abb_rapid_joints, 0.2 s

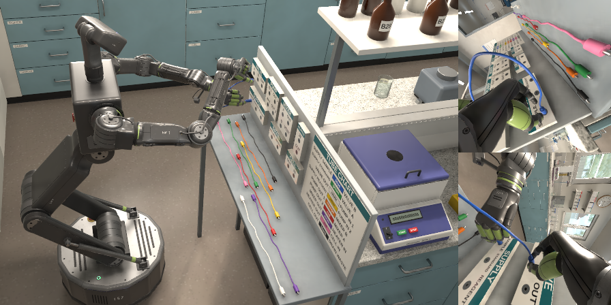R joints 79 7 -49 74 54 -66 -53, 653 57 255, 76 -1 -65, 0 100 -1, 2, tips 15 36 124, 16 59 125, 6 45 63, -10 43 56, -22 42 51. L joints 55 40 -59 98 37 -25 -53, 646 102 120, 96 1 -27, -1 100 0, 12, tips 15 -28 124, 15 -66 125, 6 -44 70, -10 -40 65, -22 -40 58. Torso joints 370. Base. Camera -7 -1586 1373, 26 71 -66, 96 -28 7
T_ROB_R: MoveAbsJ [79.1,6.7,-48.8,74.1,54.2,-65.9,-53.3], vmax, fine, tool0;
T_ROB_R: g_MoveTo 1.5;
T_ROB_R: Set_thumb [15.1,35.8,123.7];
T_ROB_R: Set_index [16.4,59.4,125.2];
T_ROB_R: Set_middle [6.3,45.2,62.5];
T_ROB_R: Set_ring [-10.4,42.8,55.7];
T_ROB_R: Set_little [-22.1,42.0,50.6];
T_ROB_L: MoveAbsJ [54.7,40.1,-59.0,98.4,37.0,-24.5,-53.0], vmax, fine, tool0;
T_ROB_L: g_MoveTo 11.8;
T_ROB_L: Set_thumb [14.7,-28.1,124.3];
T_ROB_L: Set_index [15.1,-65.7,125.1];
T_ROB_L: Set_middle [6.3,-44.1,70.4];
T_ROB_L: Set_ring [-9.7,-40.2,65.1];
T_ROB_L: Set_little [-21.7,-39.9,57.7];
Set_torso [369.9];
Set_base [0.0,0.0,0.0];

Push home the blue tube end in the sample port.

T_ROB_R: MoveAbsJ [79.0,6.8,-48.8,74.4,54.1,-66.0,-53.2], vmax, fine, tool0;
T_ROB_R: g_MoveTo 0.0;
T_ROB_R: Set_thumb [16.2,47.2,119.9];
T_ROB_R: Set_index [17.5,47.9,120.8];
T_ROB_R: Set_middle [6.3,45.2,62.4];
T_ROB_R: Set_ring [-10.2,42.3,56.1];
T_ROB_R: Set_little [-21.7,42.0,50.5];
T_ROB_L: MoveAbsJ [51.7,43.2,-55.3,107.7,33.8,-30.7,-48.6], vmax, fine, tool0;
T_ROB_L: g_MoveTo 12.2;
T_ROB_L: Set_thumb [14.8,-27.2,124.4];
T_ROB_L: Set_index [15.2,-65.5,125.1];
T_ROB_L: Set_middle [6.3,-44.1,72.4];
T_ROB_L: Set_ring [-9.7,-40.4,65.4];
T_ROB_L: Set_little [-21.7,-39.9,58.9];
